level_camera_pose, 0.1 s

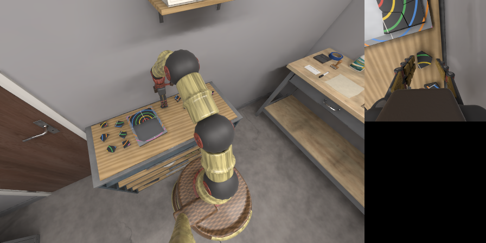R -146 810 660, 0 100 0, -33 0 94, 61. Base. Camera 870, 0 86 51, 100 0 0
R464702415500600500467500594061 B500500500

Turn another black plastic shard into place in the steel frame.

R463703415500600500467500594061
